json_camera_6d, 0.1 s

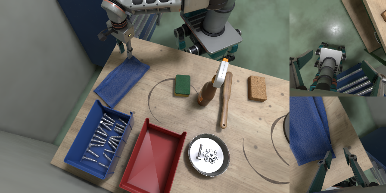R -92 -216 836, 4 39 92, -76 -59 28, 40. L 638 -446 666, 3 39 92, -91 38 -13, 144. Camera 709, -3 -39 -92
{"right": {"position": [-0.092, -0.216, 0.836], "rotation": [-0.650, 0.708, -0.276, -0.759, -0.587, 0.282], "gripper": 0.040}, "left": {"position": [0.638, -0.446, 0.666], "rotation": [0.405, 0.835, -0.373, -0.914, 0.384, -0.132], "gripper": 0.144}}

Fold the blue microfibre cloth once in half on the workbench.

{"right": {"position": [-0.098, -0.220, 0.838], "rotation": [-0.648, 0.709, -0.278, -0.761, -0.586, 0.279], "gripper": 0.040}, "left": {"position": [0.637, -0.446, 0.667], "rotation": [0.404, 0.835, -0.373, -0.914, 0.384, -0.132], "gripper": 0.144}}
